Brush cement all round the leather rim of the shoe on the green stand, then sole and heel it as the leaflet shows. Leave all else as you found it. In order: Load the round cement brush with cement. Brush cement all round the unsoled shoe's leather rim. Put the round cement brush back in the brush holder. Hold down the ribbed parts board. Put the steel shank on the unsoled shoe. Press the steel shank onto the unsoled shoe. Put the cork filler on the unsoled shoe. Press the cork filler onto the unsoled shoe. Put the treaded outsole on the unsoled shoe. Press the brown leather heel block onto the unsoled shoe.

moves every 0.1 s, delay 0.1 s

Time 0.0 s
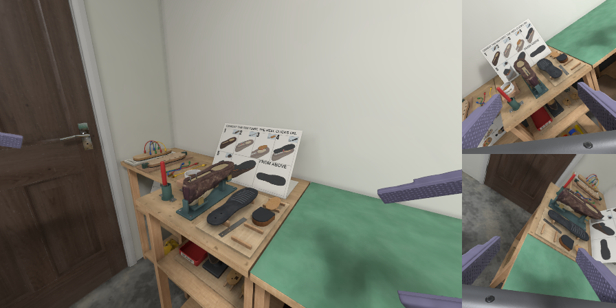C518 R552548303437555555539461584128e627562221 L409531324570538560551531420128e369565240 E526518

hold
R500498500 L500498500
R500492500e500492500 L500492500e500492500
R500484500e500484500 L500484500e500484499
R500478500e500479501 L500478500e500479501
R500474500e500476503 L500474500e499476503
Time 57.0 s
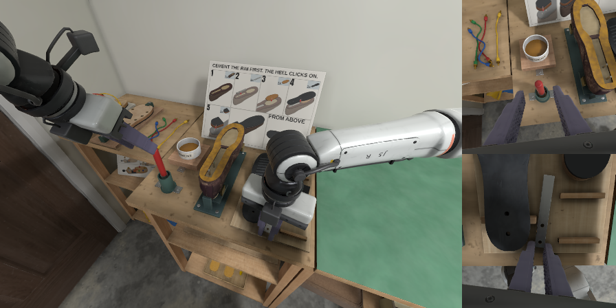C544 R523619301500600500589500454015e597541302 L449575332515587547595500468048e379547266 E494543

R495466503
R487462508500498500500
R479461512500496500500e481476506
R474461515500496500500e474476507
R472463516500496500500
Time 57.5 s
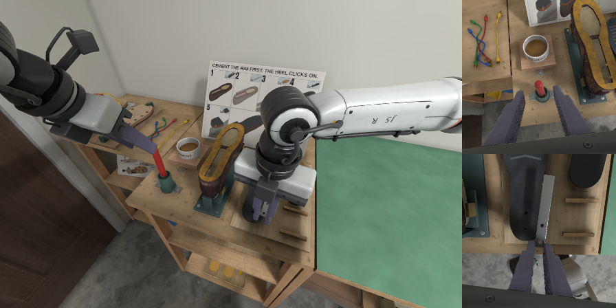C544 R517602304500600500590500457015e592532303 L449575332515587547595501468048e379547266 E494543

R469468518500495500500
R465474521500495500500
R462482522500495500500
R462490522501496500500
R468497519501497501500
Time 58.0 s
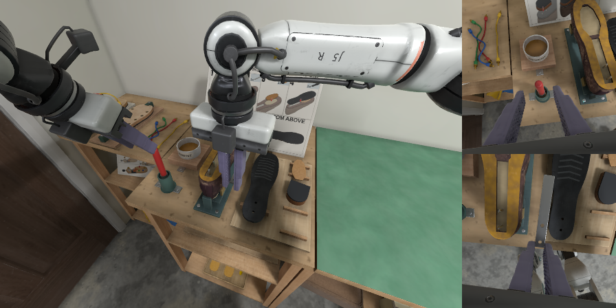C544 R499586315500600499594499465015e573524307 L449575332515587547595501468048e379547266 E494543

R476501515501497501500
R484502511
R490502507
R494501504
R497501502
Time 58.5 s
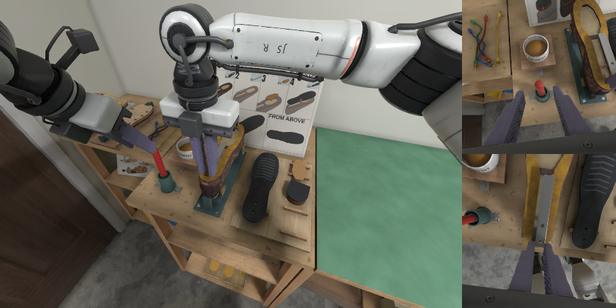C544 R487585322500600500595500469015e560524308 L449575332515587547595501468048e379547266 E494543

hold
hold
R500500500
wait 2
R500502500
R500505500500501500500
R500507501
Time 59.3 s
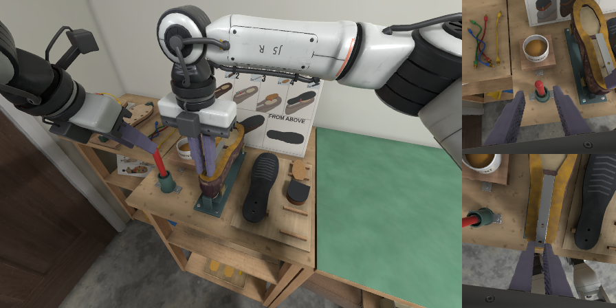C544 R486586323500600500595500468015e559525308 L449575332515587547595500468048e379547266 E494543

R500508501
R500508500
R500508500
R500506500
R500504500
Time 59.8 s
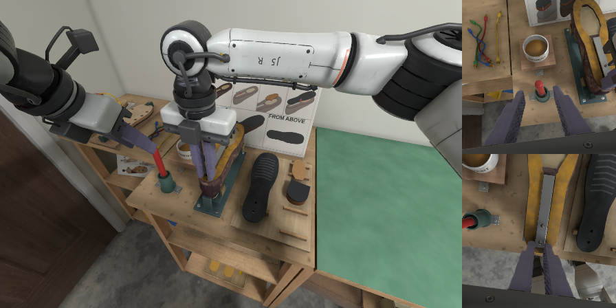C544 R486590323500600500595500468015e560527309 L449575332515587547595500468048e379547266 E494543

hold
hold
hold
R500501500500501500515
hold
hold
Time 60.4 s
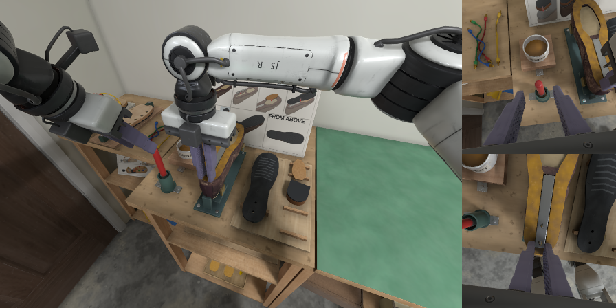C544 R486591323500600500594500467015e560527309 L449575332515587547595500468048e379547266 E494543

hold
hold
hold
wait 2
R500494500
R501487500500500500528
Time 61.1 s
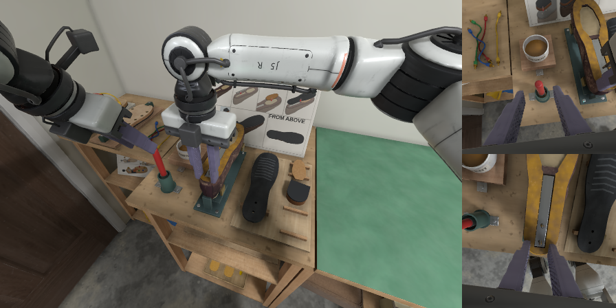C544 R486591323500600500594500467030e560526309 L449575332515587547595500468048e379547266 E494543

R504481501501500500500
R510479504502500499500
R522485509505500498500
R533495514507499498500
R543501518508499497500
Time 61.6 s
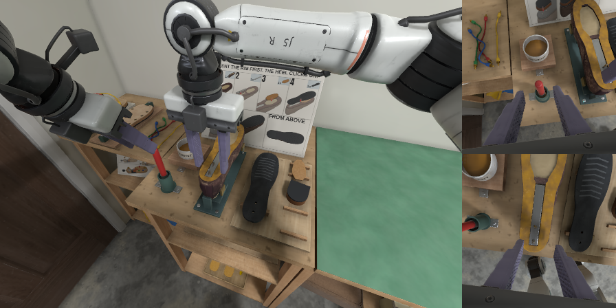C544 R493582326502600505594500467058e567522307 L449575332515587547595500468048e379547266 E494543

R547503519509499497500
R549503520510499497500
R549503520510499496500
R548506520509499496500
R548509520509498496500
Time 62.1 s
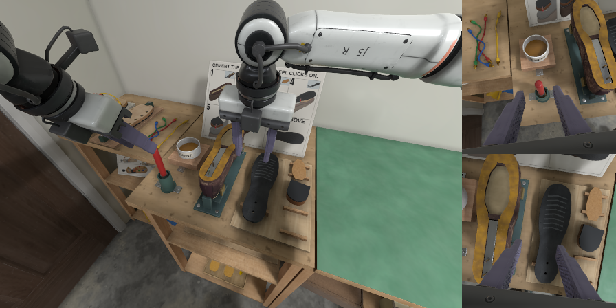C544 R519584337507597523595501469058e590523302 L449575332515587547595500468048e379547266 E494543

R547515519510498496500
R544520518511499496500e534510484
R541525517510499496500e531512484
R538528516510499497500e528515484
R535529514509499497500
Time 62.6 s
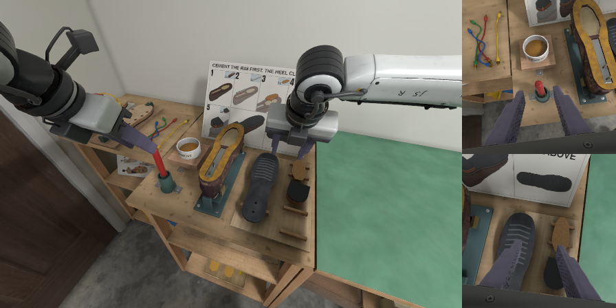C544 R541593346511591540596500472058e605528296 L449575332515587547595500468048e379547266 E494543

R530525512508499497500
R521518509506500498500
R513511505503500499500
R506504502
hold
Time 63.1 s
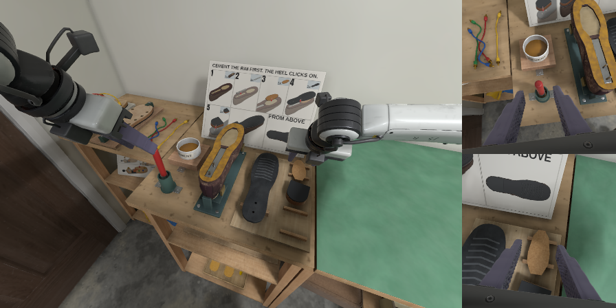C544 R556605352514585551596500473058e615535289 L449575332515587547595500468048e379547266 E494543

R500500500
hold
R500501500
R500505501501500500500
R501510503
R501518504500501500500
R501523504
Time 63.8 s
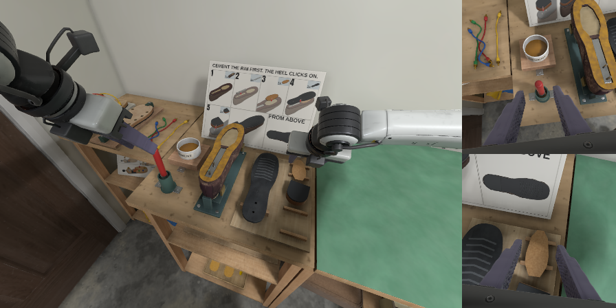C544 R556607353514584552596500474058e615536289 L449575332515587547595500468048e379547266 E494543

R501520502
R500513500
R500506500
hold
hold
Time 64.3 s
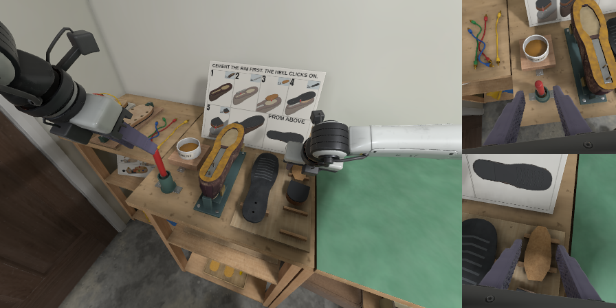C544 R556616354515584552596500473058e614540291 L449575332515587547595500468048e379547266 E494543

R500500500500500500485
hold
hold
hold
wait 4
R500493500
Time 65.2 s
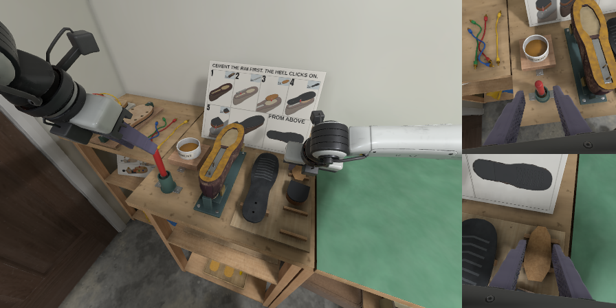C544 R556616354515584552596500473044e614540291 L449575332515587547595500468048e379547266 E494543

R499485500e500490499
R496474501
R489466503
R476465506500501500500
R464468510
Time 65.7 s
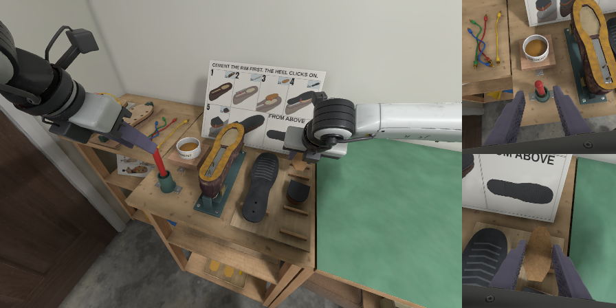C544 R551601355515584552596500472044e610533293 L449574332515587547595501468048e379547266 E494543

R457470512500501500500
R455472512500501500500e458482522
R453477512
R450482513501501500500
R448490514
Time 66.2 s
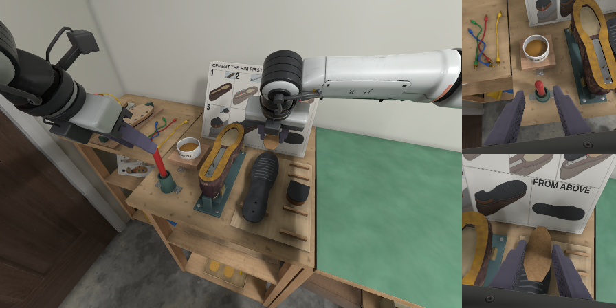C544 R525588362516584551595500470044e586526305 L449575332515587547595501469048e379547266 E494543

R449496513500501500500
R456501511
R464502510
R475502508
R484502505
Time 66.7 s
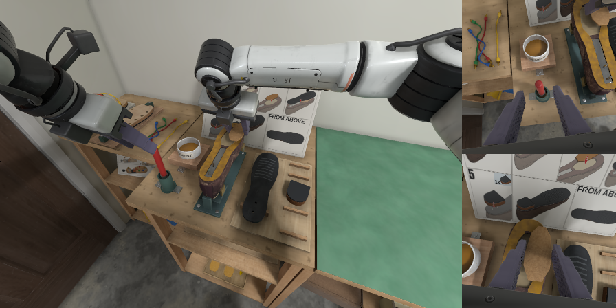C544 R503587367517585551595499469044e563527309 L449575332515587547595501468048e379547266 E494543

R492501502
R496500501
R498500501
hold
hold
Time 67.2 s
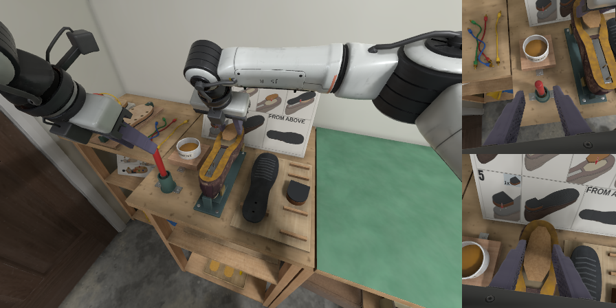C544 R501588368517584551595500469044e560527309 L449575332515587547595500468048e379547266 E494543

hold
R499501498
R498502495
R498503493500501500500
R498503493
R499503496
